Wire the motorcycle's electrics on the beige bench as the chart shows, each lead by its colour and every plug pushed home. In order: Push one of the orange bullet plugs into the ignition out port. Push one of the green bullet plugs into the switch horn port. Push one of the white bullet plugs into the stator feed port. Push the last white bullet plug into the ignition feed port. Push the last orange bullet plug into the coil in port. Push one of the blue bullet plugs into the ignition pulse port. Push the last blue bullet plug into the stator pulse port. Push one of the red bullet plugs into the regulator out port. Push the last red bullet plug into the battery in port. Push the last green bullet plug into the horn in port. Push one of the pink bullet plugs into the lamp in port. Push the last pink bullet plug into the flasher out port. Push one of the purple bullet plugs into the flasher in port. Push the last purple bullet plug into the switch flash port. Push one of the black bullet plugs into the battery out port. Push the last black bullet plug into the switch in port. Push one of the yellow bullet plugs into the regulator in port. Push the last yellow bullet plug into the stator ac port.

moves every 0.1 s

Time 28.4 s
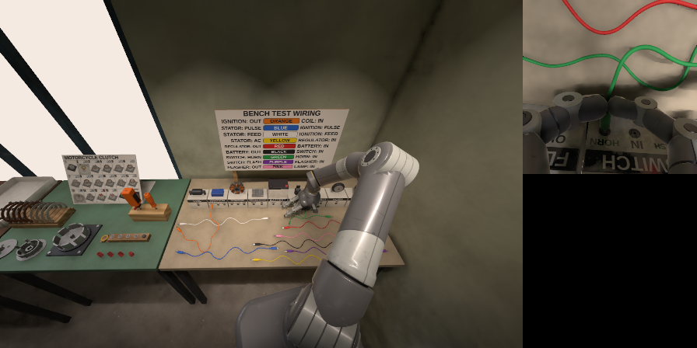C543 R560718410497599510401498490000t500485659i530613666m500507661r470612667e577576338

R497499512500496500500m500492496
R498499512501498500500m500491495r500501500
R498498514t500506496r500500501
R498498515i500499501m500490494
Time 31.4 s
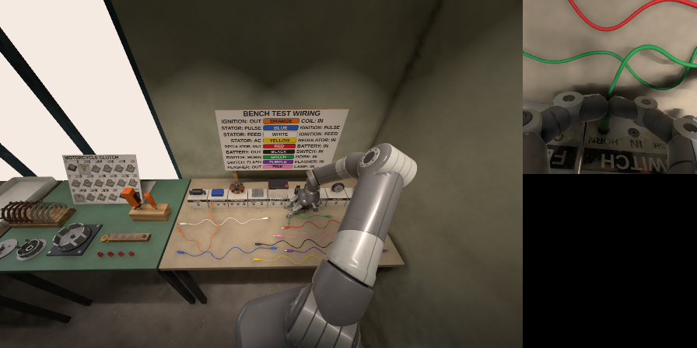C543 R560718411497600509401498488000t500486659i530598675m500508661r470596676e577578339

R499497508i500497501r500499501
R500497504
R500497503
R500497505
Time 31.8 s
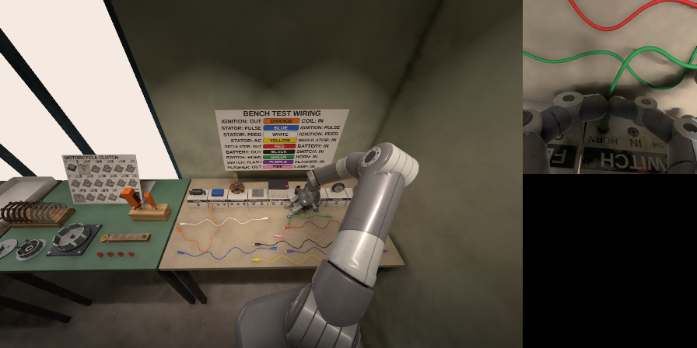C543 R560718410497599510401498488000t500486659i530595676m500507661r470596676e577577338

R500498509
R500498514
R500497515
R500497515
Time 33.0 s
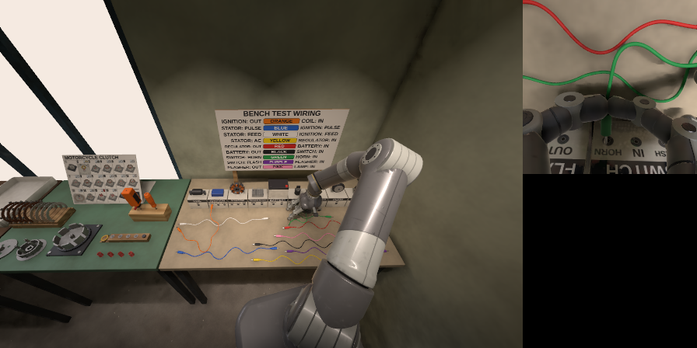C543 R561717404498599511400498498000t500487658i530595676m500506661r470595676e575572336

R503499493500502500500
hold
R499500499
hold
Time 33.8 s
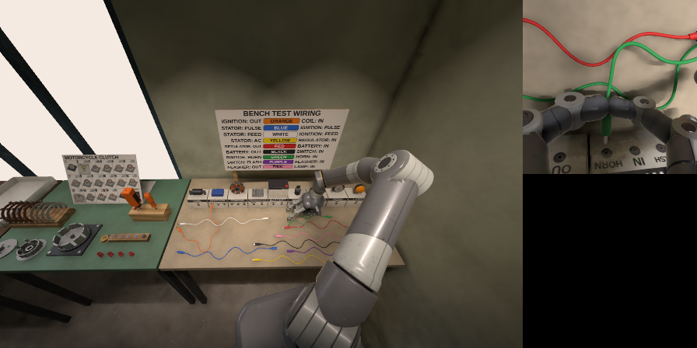C543 R559719402482598498402482499000t500487659i530595676m500506661r470594677e584580334

R498501510494499511500
R497499513
R498500511
R500502507
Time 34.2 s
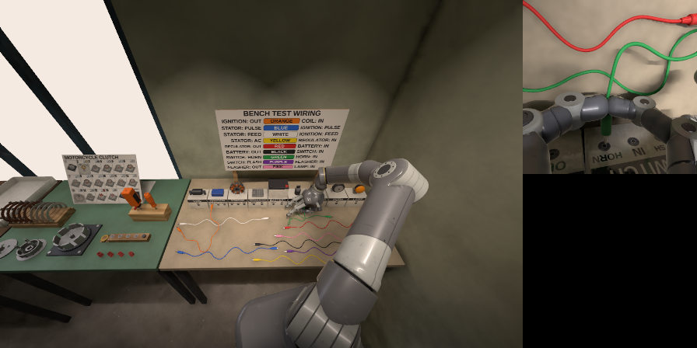C543 R559719407476597495403476499000t500487659i530595676m500506661r470594677e588588336

R501502506
R500499506502499499500
R500495507506496496500
R500493508508494494500e495487497
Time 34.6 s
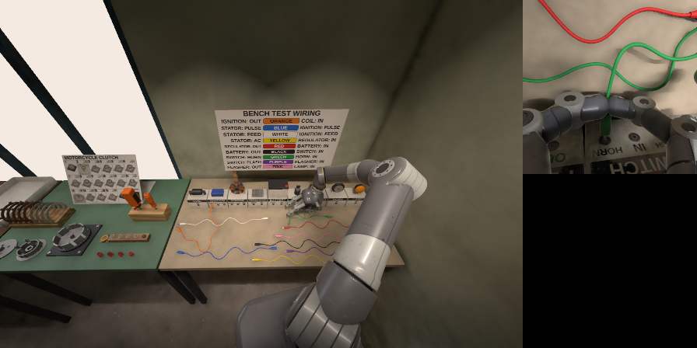C543 R559719408479598497402478496000t500487659i530595676m500506661r470594677e587587336

R499491510509494494500e494487498
R499492511507495495500t500518487m500473479e493489500
R499493514505497497500
R499495515
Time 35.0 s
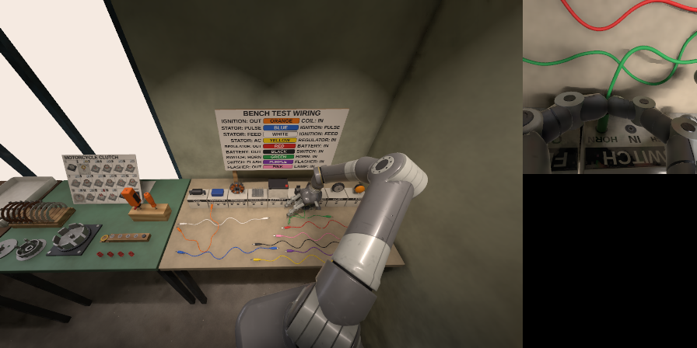C543 R559717411485599503402486488000t500486660i530595676m500506661r470594677e585583336

R500496513
R500496514
hold
hold
R499495507t500517488i500501499m500475481r500502499
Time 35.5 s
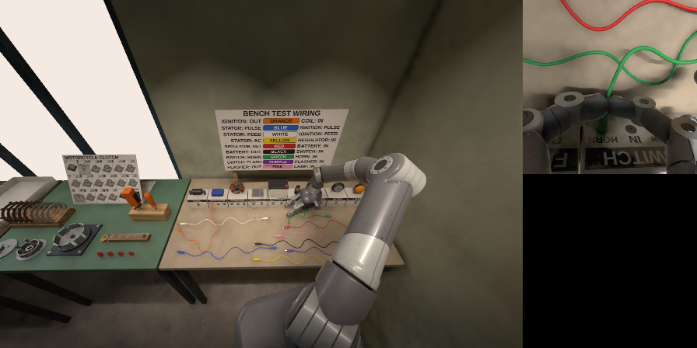C543 R559717411485599503402485488000t500486660i530595676m500506661r470594677e585584337

R499495501t500506493i500511494m500490490r500512494
R499496500t500490498i500520489m500513497r500521488
R499496499t500482499i500520488m500522499r500519489
R500497499t500480500i500516489m500527501r500516489
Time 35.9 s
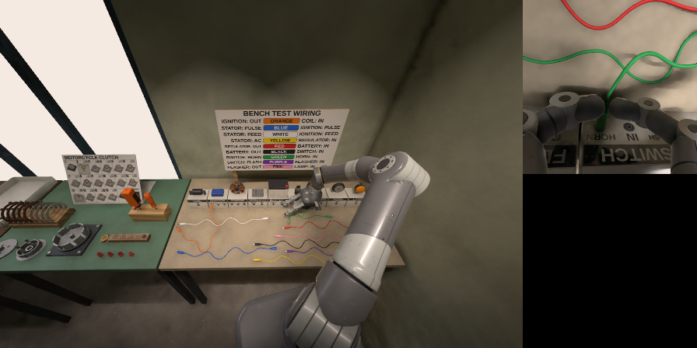C543 R559716410485599505402486488004t500482658i530609669m500509658r470609669e585581335

Ri500513490m500518501r500513490
Rt500494500m500507500
R500498498
R500491494
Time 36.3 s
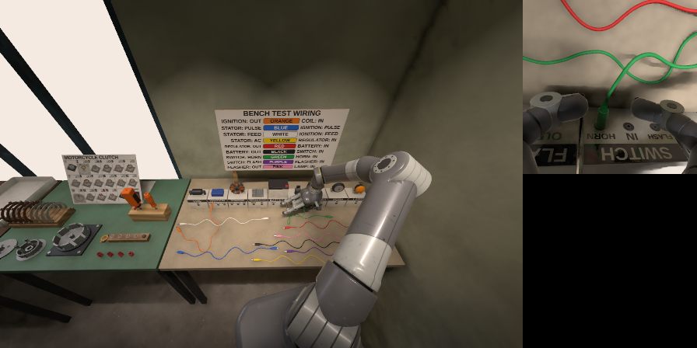C543 R559716409485599505402486487041t500466658i530625657m500531660r470624657e585581334

R497483491t500501500
R483477488
R465476487501500500500
R450484490501500499500
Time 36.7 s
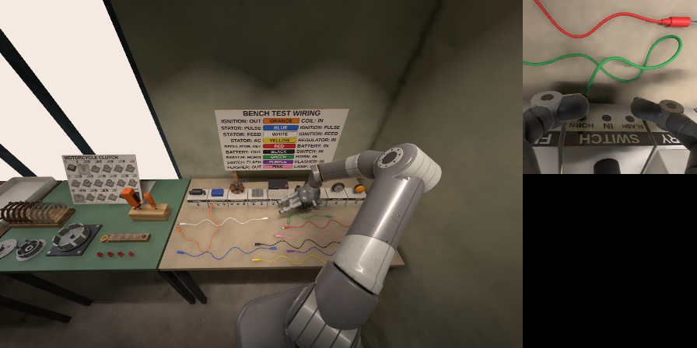C543 R551707405485599507402486487040t500467658i530625657m500531660r470625657e581571331

R441493494501501499500
R437498497502501499500
R438500498e464493515
R437501497502500500500e463496516
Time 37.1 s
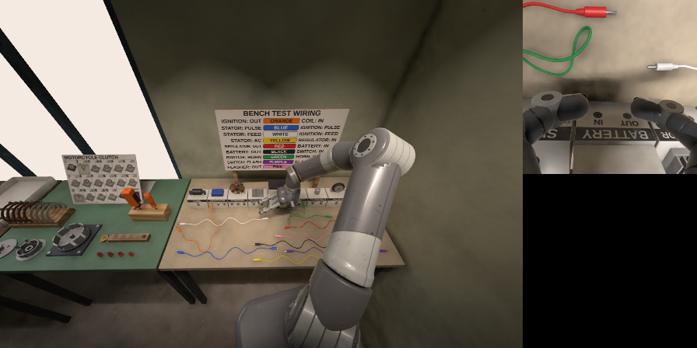C543 R527705403487599509401488488040t500467658i530625657m500531660r470625657e565565336

R438504497502500500500e459497516
R440508497502501499500e457501516
R444513497e458505515
R458519497501500500500
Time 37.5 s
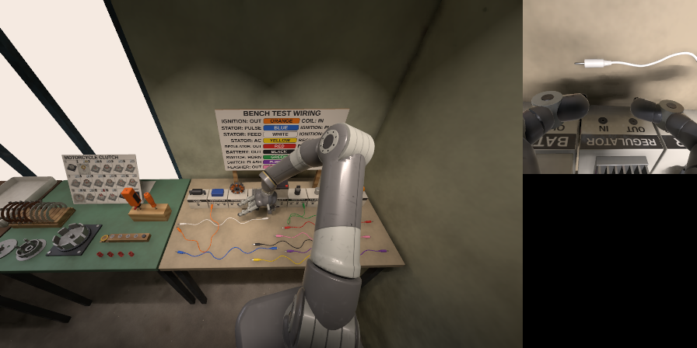C543 R500708402488599511401490489040t500467658i530625657m500531660r470625657e546566344

R473523498
R485519499
R492512499
R496505499501500500500
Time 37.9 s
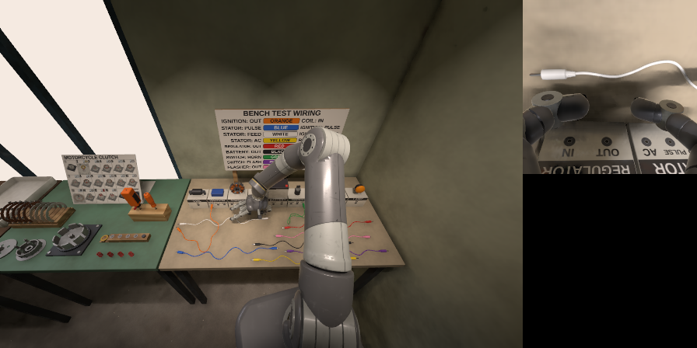C543 R489717401488599512401490489040t500467658i530625657m500531660r470625657e538570349

hold
hold
R501500500
hold
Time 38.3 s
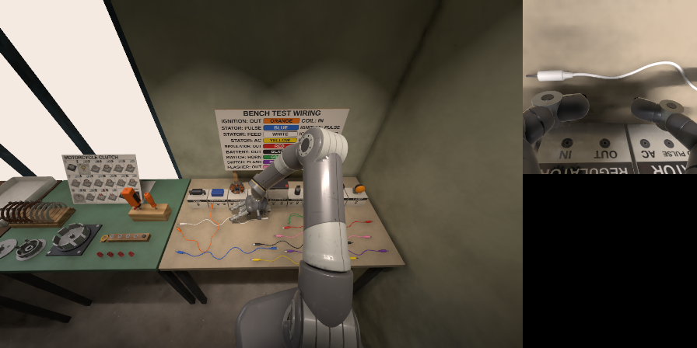C543 R488717401488599513401490489040t500467658i530625657m500531660r470625657e537570349

hold
R501507500
R501515500
R500517500
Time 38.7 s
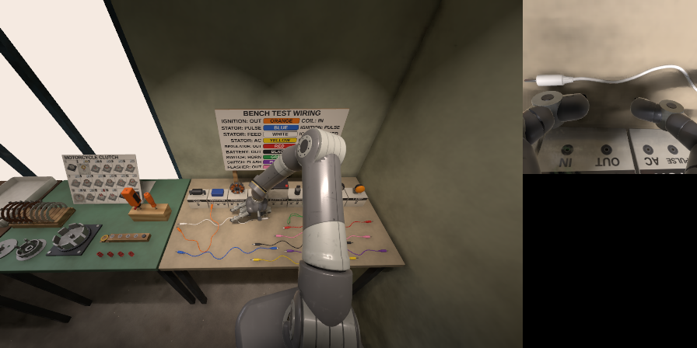C543 R489721401488599512401490489040t500467658i530625657m500531660r470625657e536573350

R500513499
R501507495
R501502491
R500499484
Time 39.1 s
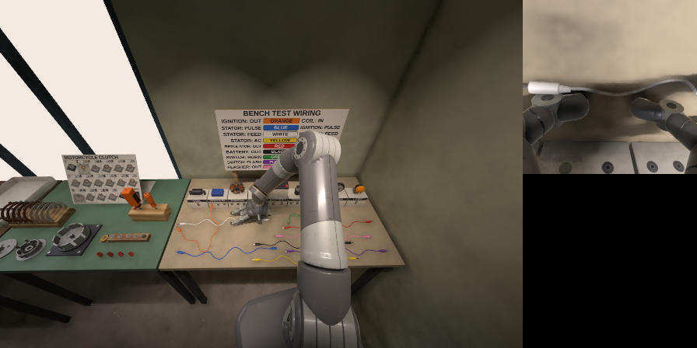C543 R489724399488599513401490489040t500467658i530625657m500531660r470625657e534574351

R500500477
R500500476
R500500476
R501500478
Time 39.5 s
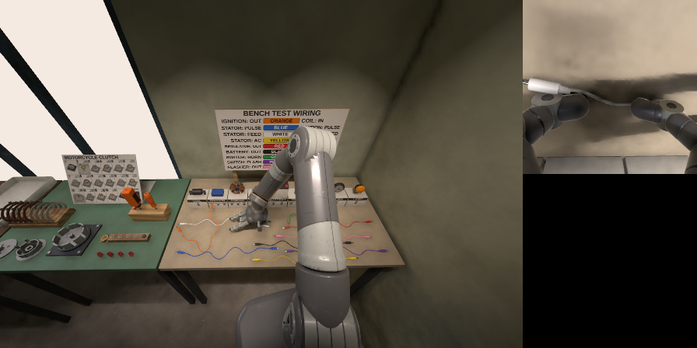C543 R489724389488598513401490489040t500467658i530625657m500531660r470625657e529568348

R500500481
R500500488
R500499493
R501492498
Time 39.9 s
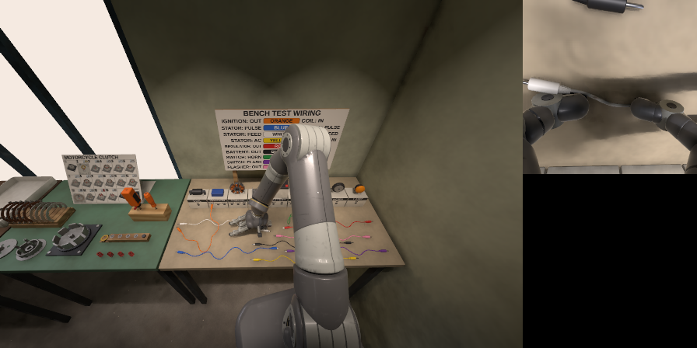C543 R489724383488599513401490489040t500467658i530625657m500531660r470625657e525565346

R502486502500502500500
R507486501498513500500
R511490498495526500500
R514494497494534500500
